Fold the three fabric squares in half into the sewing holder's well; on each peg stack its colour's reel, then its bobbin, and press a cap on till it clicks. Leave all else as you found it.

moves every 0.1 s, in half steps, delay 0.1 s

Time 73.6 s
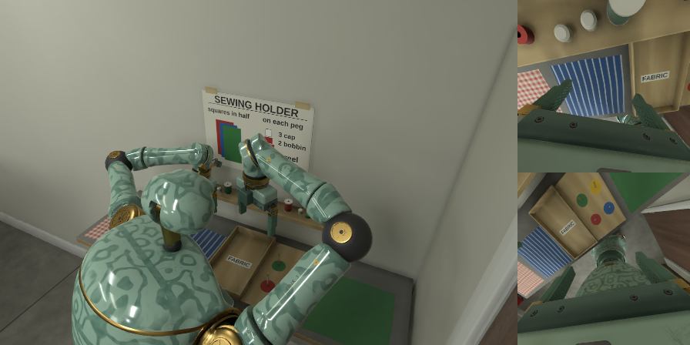C532 R497649422500600500565500424110e541608365 L450694501500600500564500423110e377648500

hold
B500501501
B498505503
R498500500 L498500500 B496511507
B495516510
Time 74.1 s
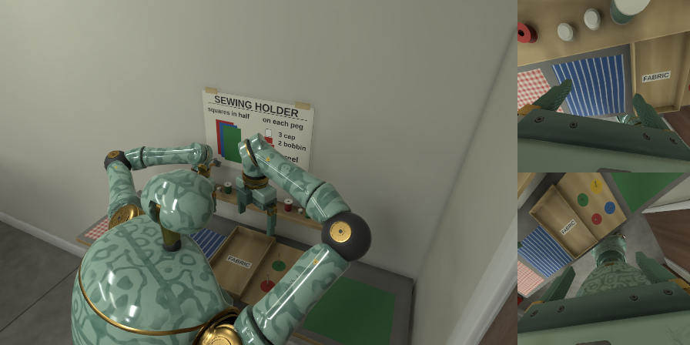C532 R496649423500600500566500424110e540608366 L448694501500600500564500424110e376648500

R496498501 B493521513
B491526516
B489530520
B487534522
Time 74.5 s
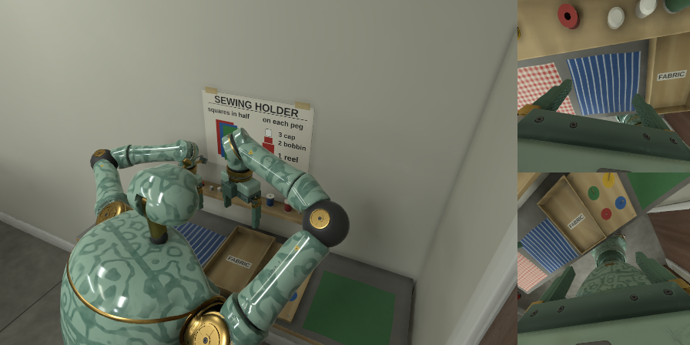C532 R485649431500600500569500427110e532608375 L433694507500600500568500426110e363648503

B486537524
B485541526
B485544528
B484545529
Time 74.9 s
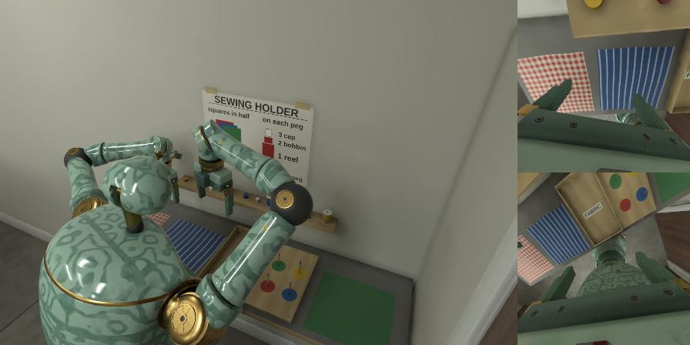C532 R464649443500600500574500433110e517608390 L408694516500600500573500432110e339648506

L500498500 B483547531
B482548531
B482547531
B483546530
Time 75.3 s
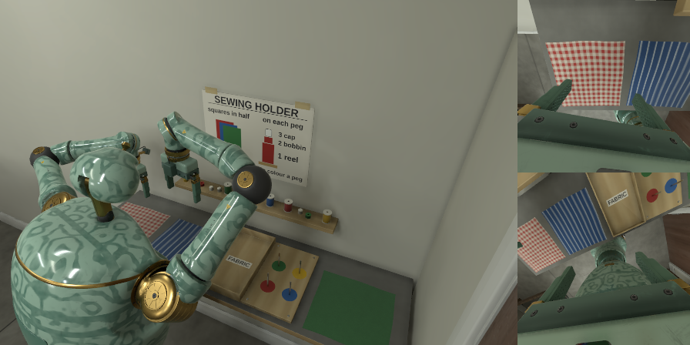C532 R438649457500600500580500440110e496608408 L375694523500600500579500439110e308648507

B483546529
B484545528
B485542527
B486539526
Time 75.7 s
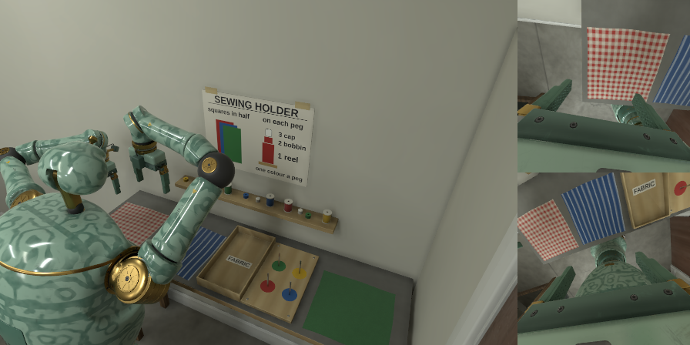C532 R412648467500600500585500447110e473608424 L344694528500600500584500446110e278648506

B487536523
B488532520
B490527518
B492523515
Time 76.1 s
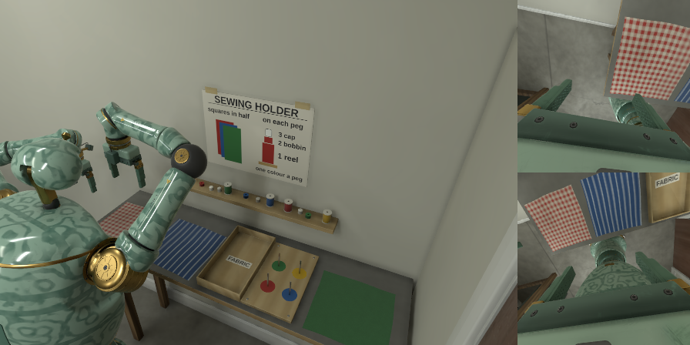C532 R392649473500600500588500453110e455608435 L320694530500600500587500451110e255648503

B494518511
B496513508
B498507505
hold
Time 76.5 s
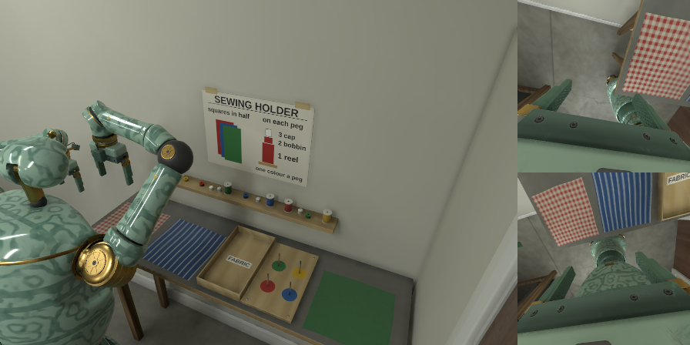C532 R382648476500600500589500455110e445608440 L308694530500600500589500454110e242648501

hold
hold
hold
R491512503500500500497 L512504502500500500497
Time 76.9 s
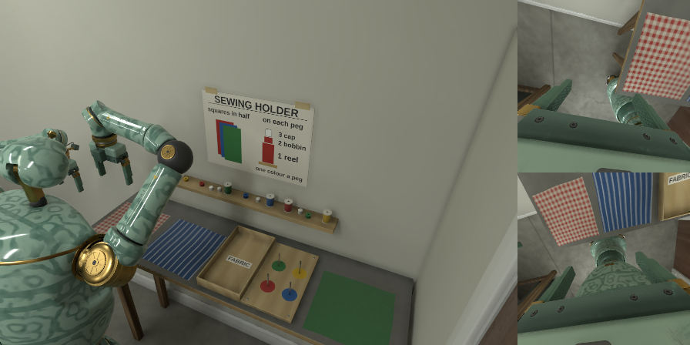C532 R382649476500600500590500455110e444608440 L308694530500600500589500454110e241648501

R485530508500500500491 L530510503500500500491
R475552516 L550516506
R464568520500500500494 L565522509500498500494
R460576522 L573524510
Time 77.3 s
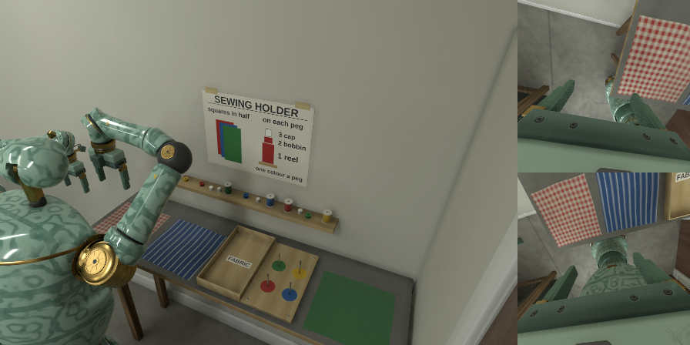C532 R378657478500600500590500455095e443611444 L316697531500600500589500454095e246646505

R460578522500498500494 L573524510500498498494
R460578522 L574524508
R458576521502500500493 L574526508502500498493
R460576522502500500500 L573524510502500500500
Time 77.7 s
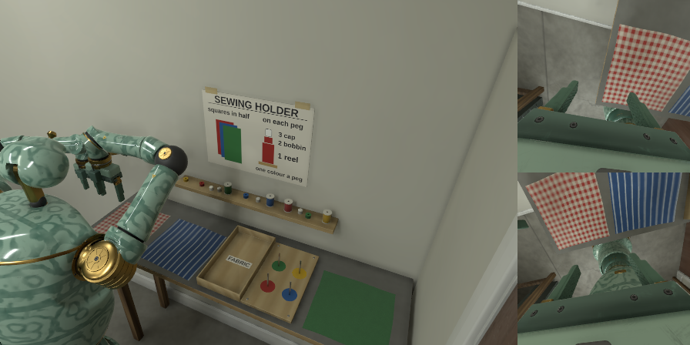C532 R369673483500600499590499456082e437619454 L332702533500600500590500455082e259643514

R460576522502500500494 L573524510500498500494
R461576524 L576524509
R460576524500498500494 L576524509502500498494
R460576522 L573524510502500498500
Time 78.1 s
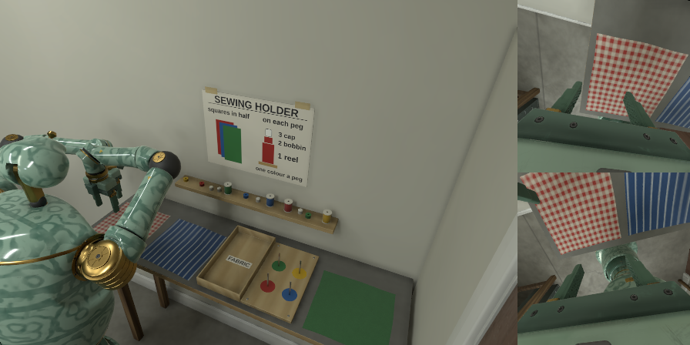C532 R361690488500600500590499456070e430628462 L348708535499600499590501456070e275643522

R462576522502500500497 L569526510500498498497
R475570518 L552530505
R486564514502500500496 L533534499502500498496
R492560511 L523534496
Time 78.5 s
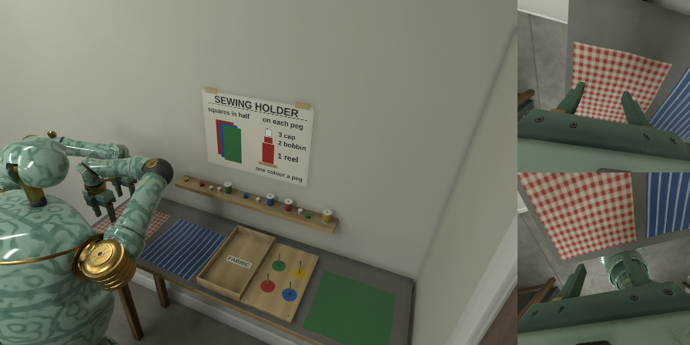C532 R354706492501600500590499456063e421638468 L361714536499600499590500457063e289646525

R492558511502500500497 L521534495500500498497
R494558511 L523536496
R494558511502500500497 L521536497500500500497
R493550507 L519532497
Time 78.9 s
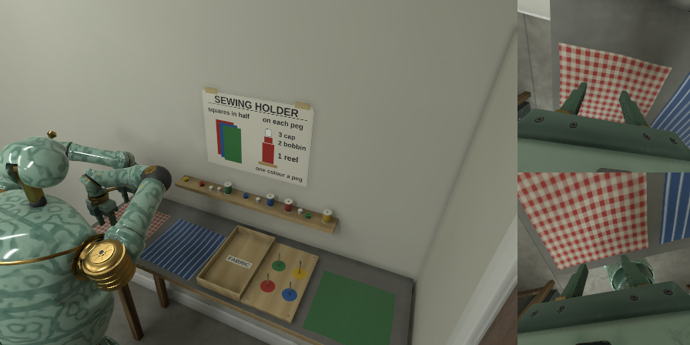C532 R352719495501600500590499456057e419645470 L365722536500600500590500457057e294650526

R495540507 L515524496
R497530506e495528503 L511518498
R497522504 L509512497
R498512502 L504506499
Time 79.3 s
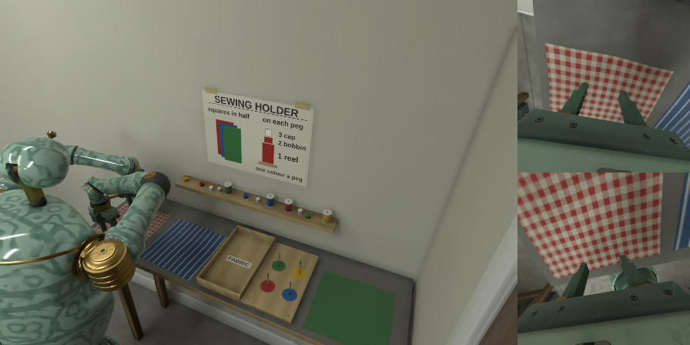C532 R351727496500600500590500456057e417652471 L368727535500600500590500457057e298654527

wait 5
R500498498 L500498498
hold
hold
R498498498 L498498498
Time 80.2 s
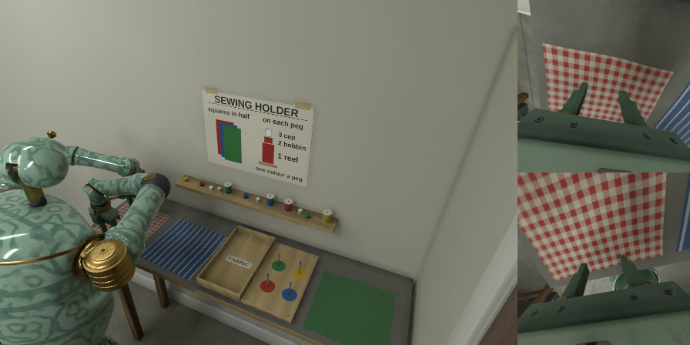C532 R351728497500600500590500456057e416653471 L369728535500600500590500457057e299654527

hold
hold
R498510502 L502510498
R496522501 L505522497
R496526501 L505526497
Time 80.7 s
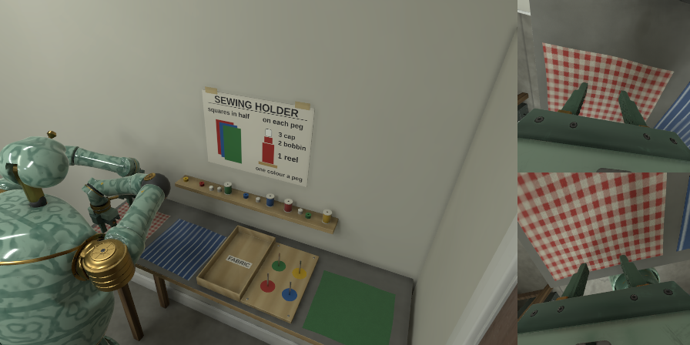C532 R351729497500600500590500456057e416654472 L369729535500600500590500457057e299655527

R496524501 L505524497
R496520501 L503518496
R498514500 L500514498
R500510500 L500512500
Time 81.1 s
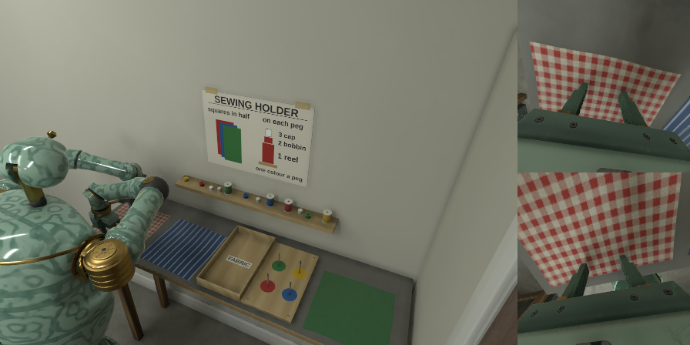C532 R350734497500600500590500456057e414657472 L370734534500600500590500457057e300658527

R500510498 L500510500
R500506498 L500506498
hold
L500500498500500500497
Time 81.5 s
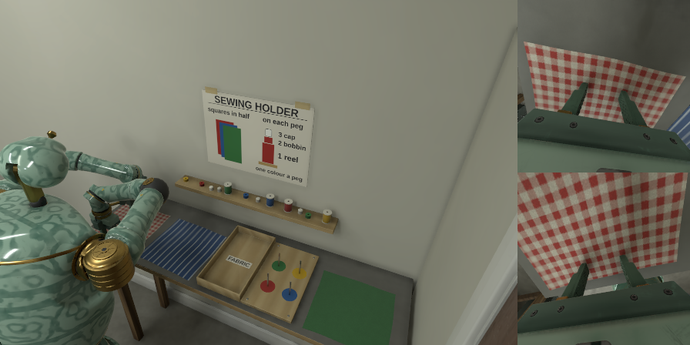C532 R350736497500600501590500456057e414658472 L370736535500600500590500457057e300659527

hold
R500502498498498500497
L498500500
hold
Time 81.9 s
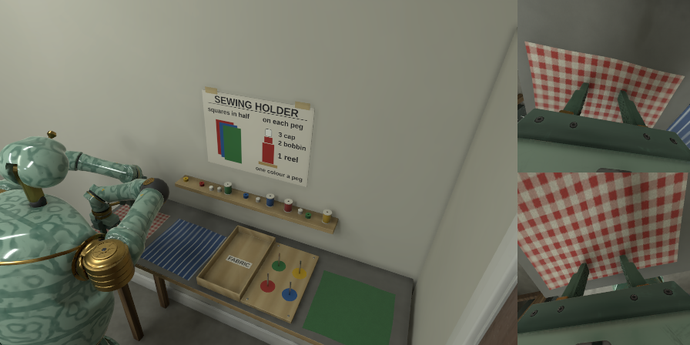C532 R350736497500600500590500457055e415658472 L370736534500600500590500457054e300659527

hold
R500502498500500498494 L500502500502500500494
R500502498500500498490 L500502500502500500490
hold
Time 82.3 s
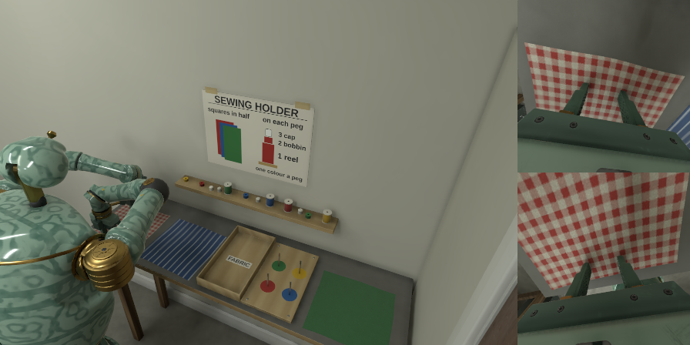C532 R350736497500600500590500457048e414658472 L370736534500600500590500457048e300659527

R500502498498500500497 L498502500500500502497
hold
hold
R502502498500500498495 L498502500500500500495
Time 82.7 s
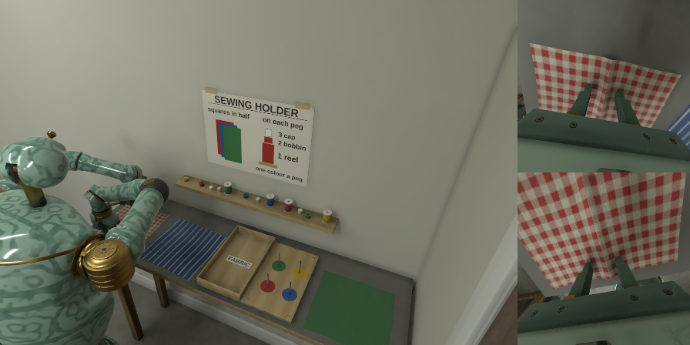C532 R350736497500600500590501457041e414659472 L370736534500600500590500457041e301659527

hold
hold
R500502498498500500494 L498502500500500500494
hold
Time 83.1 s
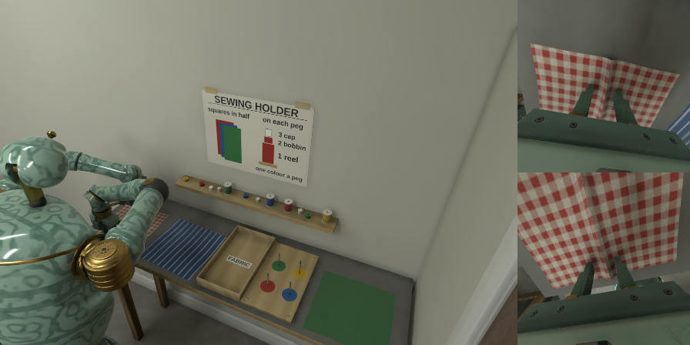C532 R350736497500600501590500457037e414658472 L370736534500600500590499457036e300659527

hold
R502502498500500498493 L500502500500500502494
hold
hold
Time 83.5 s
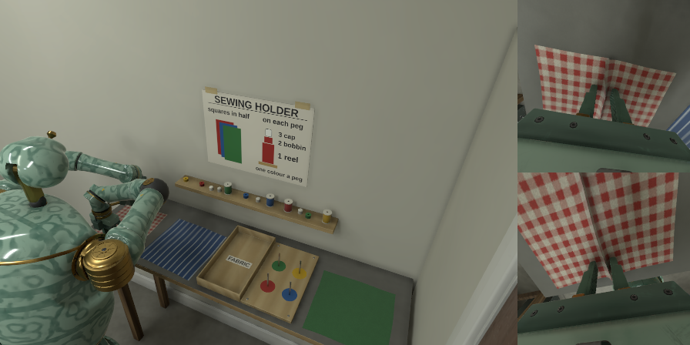C532 R350736497500600500590500457024e414658472 L370736534500600500590500457025e300659527

hold
R500502498500500500494 L500502500502500500494
hold
hold
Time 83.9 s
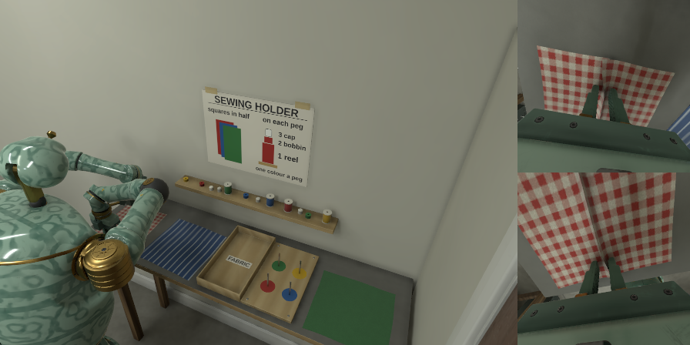C532 R350736497500600501590501457018e414658472 L370736534500600500590500457019e301659527

hold
R500502498498500500494 L498502500500500500493
hold
hold
hold
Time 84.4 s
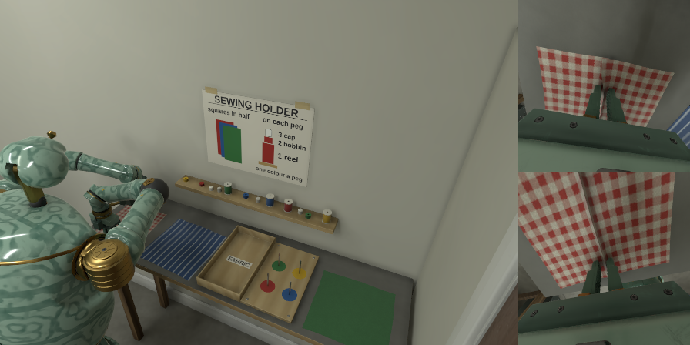C532 R350736497499600500590501457012e415659472 L370736534500600500590500457012e300659527

R502502498500500498495 L500502500500500500496
hold
R500502500
hold
R500502500500500500495 L498502500500500500495
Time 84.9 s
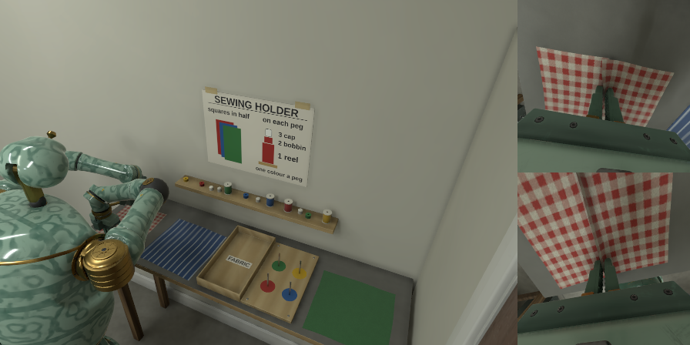C532 R350736497500600500590500457006e414658472 L370736534500600500590500457006e300659527

hold
hold
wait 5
R498494500 L500494500
R498486500 L500484500
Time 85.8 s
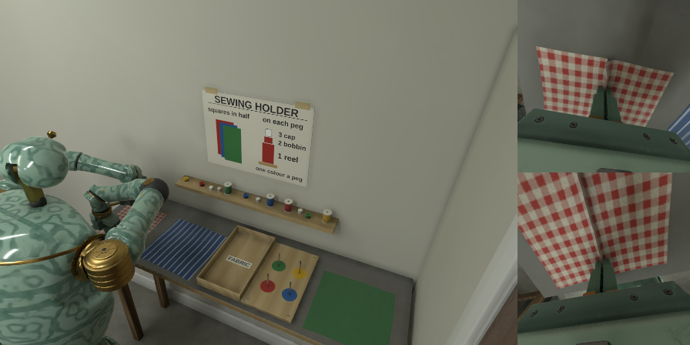C532 R350736497500600500590500457002e414658472 L370736534501600500590499457002e300659527

R500472500 L500470500
R500460498 L500460498
R500454498 L500456498
R500456498 L498454500
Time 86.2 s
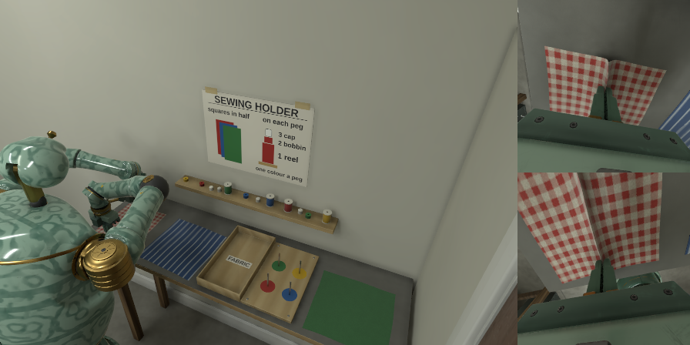C532 R350730497500600501590500457002e415655472 L370731534501600500590500457002e300656527

R500456500 L500456500
R500456500 L500456500
R498456498 L500454498
R498456498 L500456498
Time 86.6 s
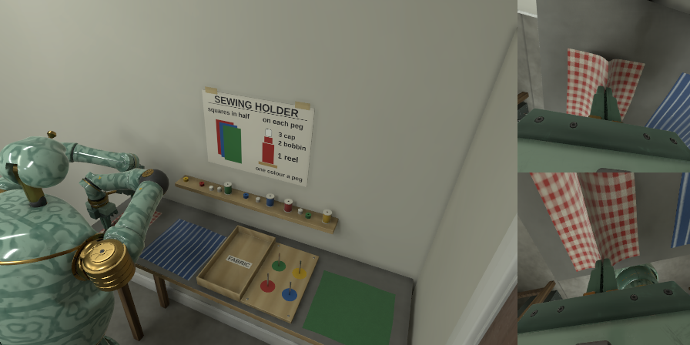C532 R350721497500600500590500457002e416649471 L370721535500600500590500457002e299650526

R500456500 L500456500
R500456500 L500456500
R500456500 L500456500
R498456498 L500456500
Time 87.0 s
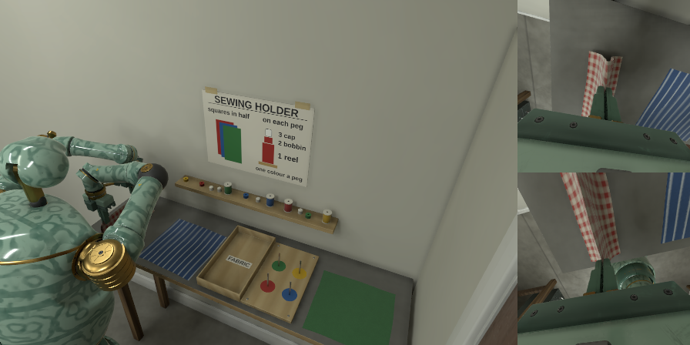C532 R350713497500600500590500457002e416643470 L370713535500600500590500457002e298645526

R498456498 L500456500
R500458498 L500456498
R500462498 L500462498
R500468500 L500470500
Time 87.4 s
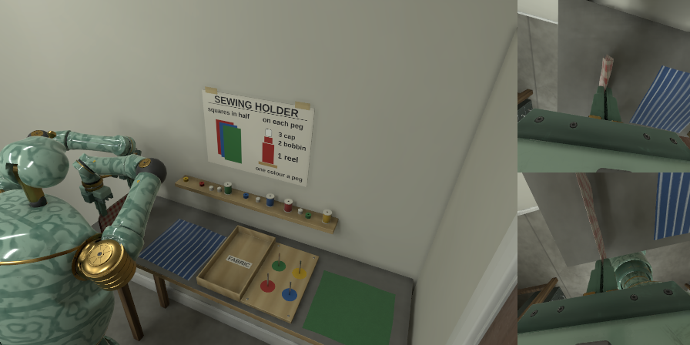C532 R350702497500600500590500457002e416637469 L370702535500600500590500457002e297640525

R498476500 L500476500
R498484500 L500482500
R500490498
R500496498 L500496500
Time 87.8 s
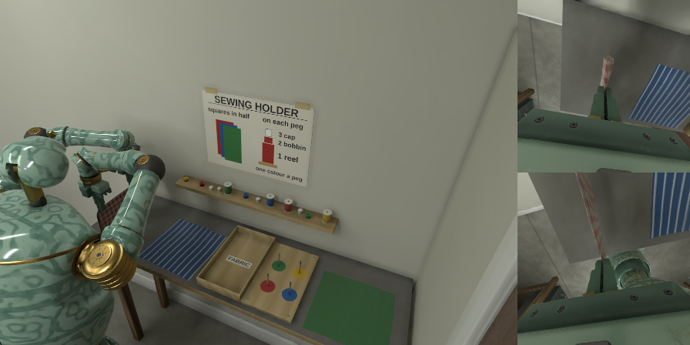C532 R350697497500600500590500457002e416634468 L370697535500600500590500457002e297637524

hold
hold
hold
L500498498
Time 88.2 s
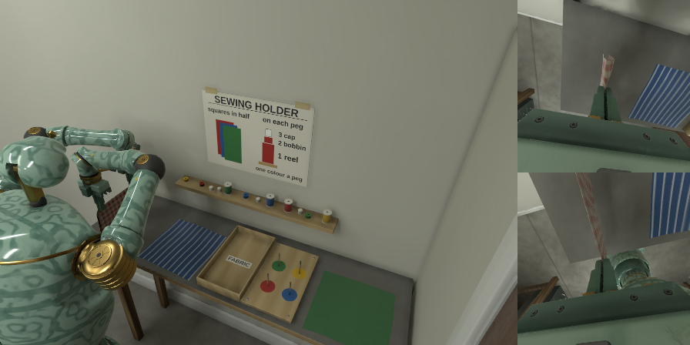C532 R350697497500600500590500457002e416634468 L370697535500600500590500457002e297637524

hold
hold
hold
hold
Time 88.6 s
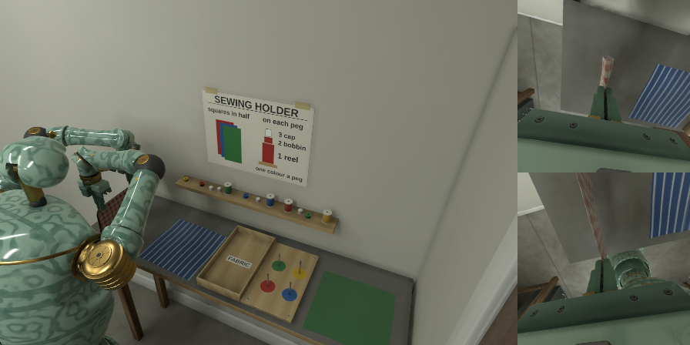C532 R350697497500600500590500457002e416634468 L370697535500600500590500457002e297637524

hold
hold
B500496500
B500487501
R503498496500502502500 B500475501
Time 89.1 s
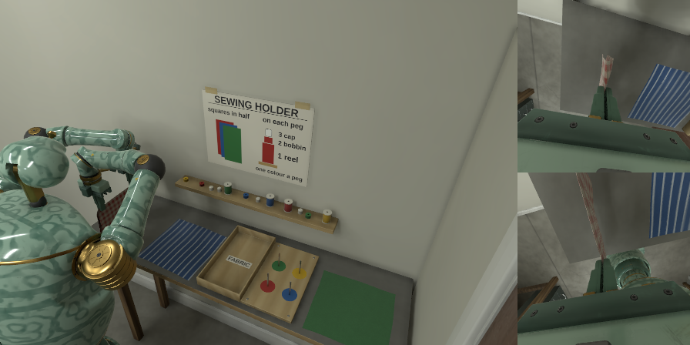C532 R350697497501600500590499457002e416634467 L370697534500600500590500457002e298637524

B501464501
R505498497 B501455501
B501447502
B501440502
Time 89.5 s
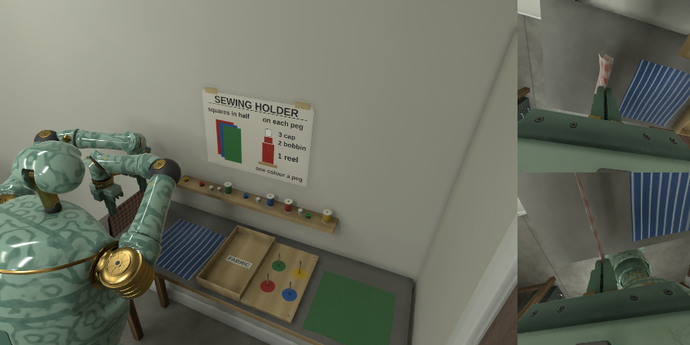C532 R365697489500600500590500457002e429634461 L385697527500600500590500457002e311637517

B502436502
B502433502
B501433503
B501435503
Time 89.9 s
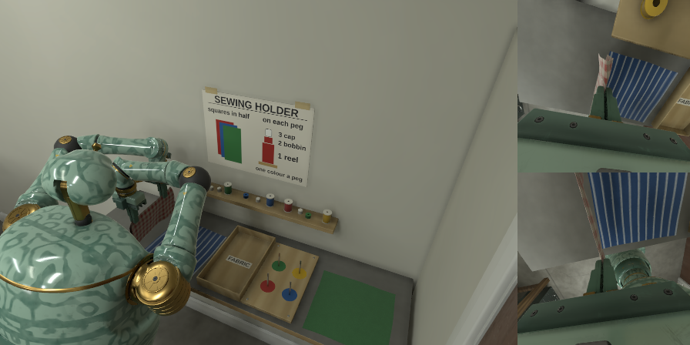C532 R390697478500600500590500457002e453634450 L409697515500600500591500458002e334637505

B502439502
B501445501
B501453501
B501462501
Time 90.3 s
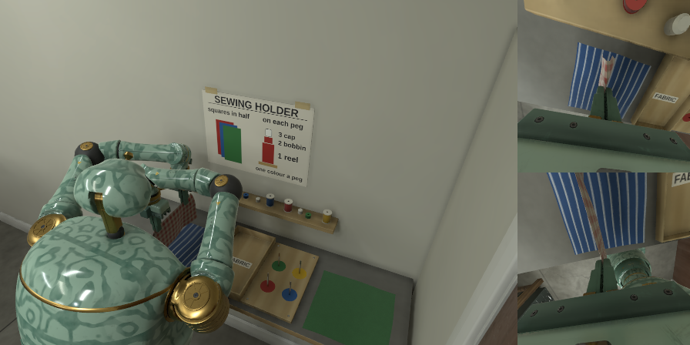C532 R412697467500600500591500458002e476634440 L431697505500600500591500458002e357637494

B501472501
B500483501
hold
hold
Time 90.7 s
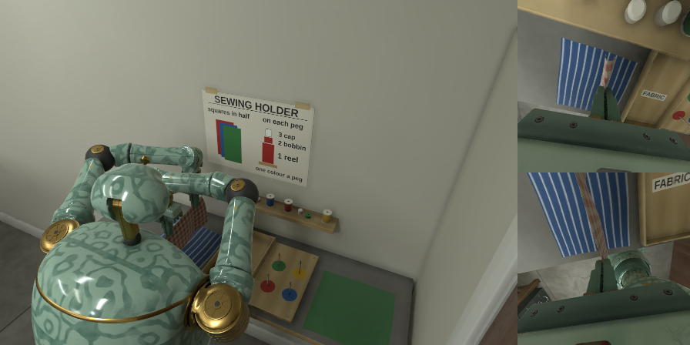C532 R421697463499600500591501458002e488634435 L441697501500600500591500458002e368637489

hold
hold
hold
hold
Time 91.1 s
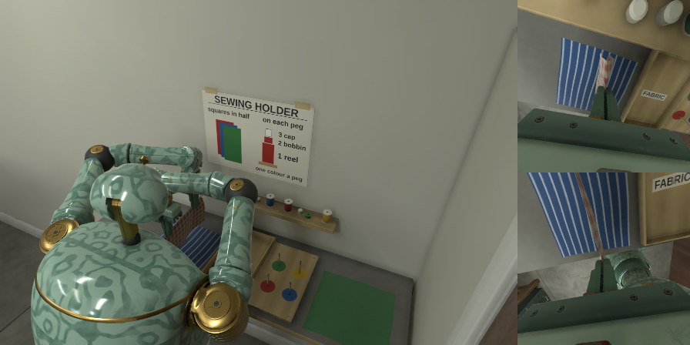C532 R421697463500600500591500458002e488634435 L440697501500600500591500458002e368637488

hold
hold
hold
hold
